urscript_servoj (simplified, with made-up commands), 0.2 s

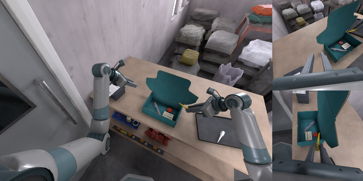R joints 15 31 -8 116 54 -92 -24, 569 -252 121, 34 43 -84, 78 -62 0, 19. L joints 26 -3 3 110 28 -103 -35, 668 107 188, 46 -50 -73, -73 -68 0, 30. Torso joints 855. Base. Camera 133 10 738, 66 10 -75, 14 -99 0
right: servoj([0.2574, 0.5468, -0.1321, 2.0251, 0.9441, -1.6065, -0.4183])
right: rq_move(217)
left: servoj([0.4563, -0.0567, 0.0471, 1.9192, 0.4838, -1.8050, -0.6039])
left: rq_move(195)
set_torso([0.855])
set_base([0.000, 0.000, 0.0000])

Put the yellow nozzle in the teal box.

right: servoj([0.3226, 0.4181, -0.2368, 2.0365, 0.7553, -1.6291, -0.2569])
right: rq_move(233)
left: servoj([0.4570, -0.0569, 0.0472, 1.9205, 0.4842, -1.8065, -0.6032])
set_base([0.000, 0.000, -0.0001])
